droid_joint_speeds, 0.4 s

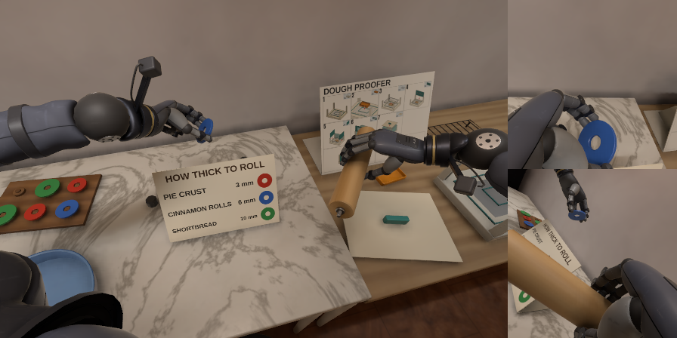R joints 62 45 -66 89 -55 51 122, 545 -81 224, -1 47 -88, 18 87 46, 41, tips 15 18 124, 20 74 125, 4 74 125, -12 75 122, -27 73 110. L joints 61 85 -67 133 46 -50 121, 499 272 283, 37 -63 -68, -77 -62 15, 55, tips 15 -11 125, 24 -81 125, 6 -82 125, -10 -41 60, -22 -40 54. Torso joints 812. Base. Camera 124 24 659, 61 20 -77, 31 -95 0

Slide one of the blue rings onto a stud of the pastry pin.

[0.33, 0.04, -0.42, -0.02, -0.43, -0.69, 1.49, 0.72, 0.000, 0.000, 0.000, 0.000, 0.000, 0.000, 0.000, 0.000, 0.000, 0.000, 0.000, 0.000, 0.000, 0.000, 0.000, 0.21, -0.81, -0.10, -0.06, -0.51, -0.39, 0.49, 0.58, 0.000, 0.000, 0.000, 0.000, 0.000, 0.000, 0.000, 0.000, 0.000, 0.000, 0.000, 0.000, 0.000, 0.000, 0.000, 0.000, 0.000, 0.000, 0.000]
